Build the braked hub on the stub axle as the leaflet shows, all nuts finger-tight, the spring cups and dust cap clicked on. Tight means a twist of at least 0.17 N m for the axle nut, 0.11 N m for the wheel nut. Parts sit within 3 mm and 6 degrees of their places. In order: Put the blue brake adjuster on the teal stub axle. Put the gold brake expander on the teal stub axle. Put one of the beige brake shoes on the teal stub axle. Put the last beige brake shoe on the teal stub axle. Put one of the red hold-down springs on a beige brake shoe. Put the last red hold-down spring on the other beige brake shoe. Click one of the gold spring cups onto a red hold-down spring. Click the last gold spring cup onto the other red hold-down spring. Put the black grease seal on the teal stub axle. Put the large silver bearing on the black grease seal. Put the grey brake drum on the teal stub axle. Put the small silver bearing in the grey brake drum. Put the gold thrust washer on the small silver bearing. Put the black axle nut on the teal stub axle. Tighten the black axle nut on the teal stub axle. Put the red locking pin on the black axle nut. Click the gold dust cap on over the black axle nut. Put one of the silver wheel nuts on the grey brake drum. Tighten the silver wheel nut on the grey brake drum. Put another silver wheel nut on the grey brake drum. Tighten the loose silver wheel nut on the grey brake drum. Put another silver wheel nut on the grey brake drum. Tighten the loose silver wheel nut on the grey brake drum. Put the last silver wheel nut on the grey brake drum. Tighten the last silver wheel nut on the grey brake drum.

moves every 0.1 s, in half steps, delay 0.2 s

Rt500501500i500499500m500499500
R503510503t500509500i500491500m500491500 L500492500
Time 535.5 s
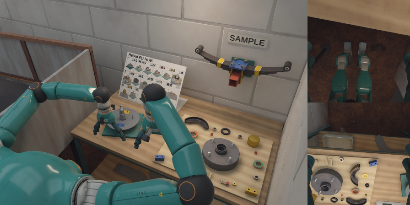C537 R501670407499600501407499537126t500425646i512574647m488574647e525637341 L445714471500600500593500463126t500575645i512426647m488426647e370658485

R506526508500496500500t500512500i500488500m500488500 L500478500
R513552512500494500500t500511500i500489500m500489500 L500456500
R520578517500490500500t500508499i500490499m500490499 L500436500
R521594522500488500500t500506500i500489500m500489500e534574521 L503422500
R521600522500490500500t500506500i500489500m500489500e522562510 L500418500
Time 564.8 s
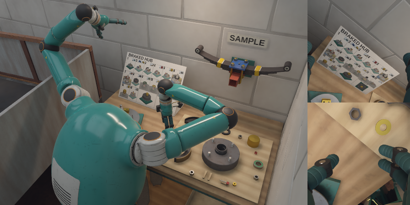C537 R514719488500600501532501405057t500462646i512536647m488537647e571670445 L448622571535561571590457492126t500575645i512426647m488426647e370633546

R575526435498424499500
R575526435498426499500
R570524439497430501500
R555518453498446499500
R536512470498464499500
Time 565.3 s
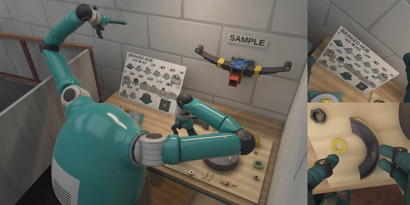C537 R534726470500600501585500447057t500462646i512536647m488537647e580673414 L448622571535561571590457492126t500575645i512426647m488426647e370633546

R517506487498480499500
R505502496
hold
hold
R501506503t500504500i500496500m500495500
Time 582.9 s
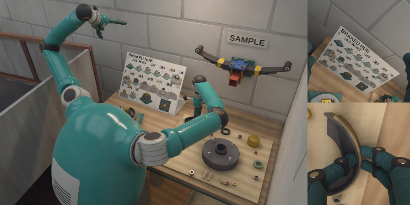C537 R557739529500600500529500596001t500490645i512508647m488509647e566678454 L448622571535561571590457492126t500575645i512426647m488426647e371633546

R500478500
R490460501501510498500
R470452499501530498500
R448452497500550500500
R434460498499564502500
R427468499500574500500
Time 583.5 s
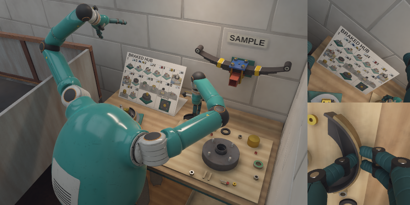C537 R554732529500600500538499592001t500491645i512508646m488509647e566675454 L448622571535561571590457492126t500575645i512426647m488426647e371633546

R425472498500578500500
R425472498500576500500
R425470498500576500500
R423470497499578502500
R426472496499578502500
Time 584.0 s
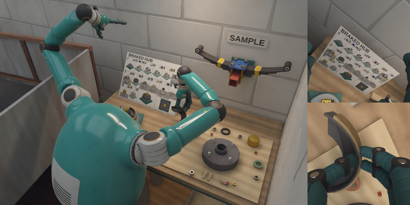C537 R535724528500600500587500549001t500491645i512508646m488509647e563672459 L448622571535561571590457492126t500575645i512426647m488426647e371633546

R425470498500576500500
R423470497500576500500
R423470497500578500500
R426472496500578500500
R425470498500578500500e463466527
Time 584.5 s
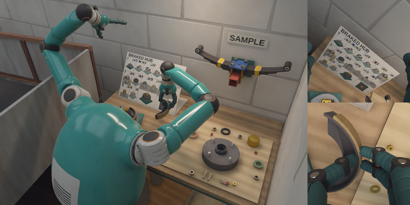C537 R514716527500600500598500479001t500491645i512508646m488508647e556667466 L448622571535561571590457492126t500575645i512426647m488426647e371633546

R425470498501578503500e462460526
R425470498501578503500
R425472498500576500500
R425472498500576500500
R425472498502578501500
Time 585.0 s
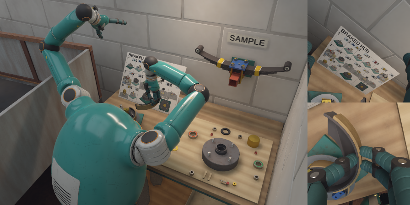C537 R494708527500600500559500419001t500491645i512508646m488509647e546659474 L448622571535561571590457492126t500575645i512426647m488426647e371633546

R425470498502578501500
R426470496502576501500
R424470495501576503500
R425470498499576502500
R423470497500578500500
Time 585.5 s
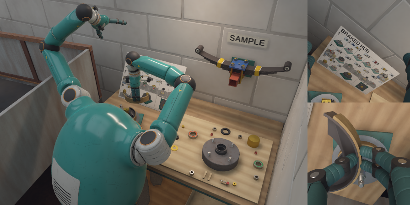C537 R473700526500600500491500400001t500491645i512508646m488509647e532651480 L448622571535561571590457492126t500575645i512426647m488426647e371633546

R423470497502578501500
R425472498502576501500
R425472498500576500500
R426482496500578500500
R426496496502578501500
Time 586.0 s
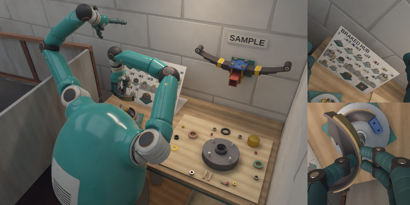C537 R452693525500600500428500431001t500491645i512508646m488509647e514643484 L448622571535561571590457492126t500575645i512426647m488426647e371633546

R434528498502568501500
R450566498502552501500
R470590499502532501500
R488598500
R499586502500502500500
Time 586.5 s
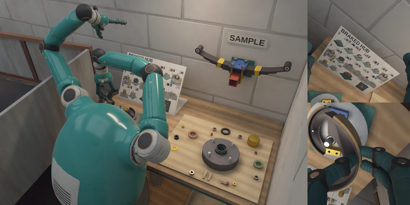C537 R434698524500600500401500488001t500491645i512508646m488509647e498641485 L448622571535561571590457492126t500575645i512426647m488426647e371633546

R500562500
R500536500
hold
hold
hold
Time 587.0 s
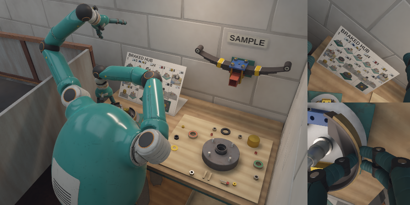C537 R432718524500600500400500494001t500491645i512508646m488509647e498651488 L448622571535561571590457492126t500575645i512426647m488426647e371633546

hold
R502508501508504491500
R503518502512506484500
R502522501510504487500
R499520502507502492500
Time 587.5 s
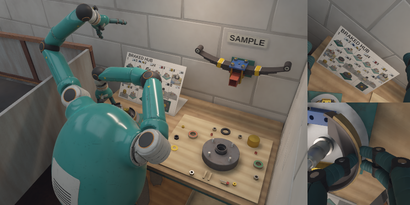C537 R433719525504600503400504496001t500491645i512508646m488509647e497650487 L448622571535561571590457492126t500575645i512426647m488426647e371633546

R500520500
R500518500
R500510500
R500502500
hold
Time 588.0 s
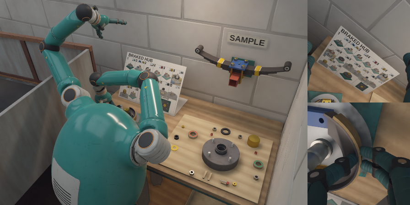C537 R433725525509599507400509497001t500491645i512508646m488509647e494651488 L448622571535561571590457492126t500575645i512426647m488426647e371633546

hold
R500504500500498500500
R500510500500496500500
R500514500
R500514500
R500508500
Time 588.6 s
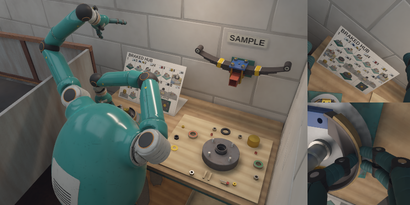C537 R433726525509599507400509496001t500491645i512508646m488509647e494652488 L448622571535561571590457492126t500575645i512426647m488426647e371633546

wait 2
R500502500t500507497i500495498m500494498
Rt500500501i500499500m500499500
Rt500499500i500501500m500502500
Rt500498500i500503500m500503500
Rt500497499i500504500m500504500
R500500500t500493499i500507500m500507500
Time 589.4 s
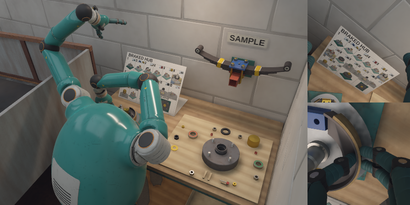C537 R433728525509599507401509495004t500489646i512509647m488510647e494653488 L448622571535561571590457492126t500575645i512426647m488426647e371633546

R500484500t500492500
R500462500t500495500
R500434500t500499500
R503414499
R508400498e512458488
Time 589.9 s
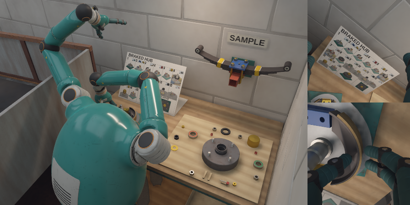C537 R433723525509599507401509495018t500481645i512516646m488517647e494651488 L448622571535561571590457492126t500575645i512426647m488426647e371633546

R522402494e523460488
R553430489497498501500e551464488
R583462486e584476487
R600496484497498501500
R605518483497496501500
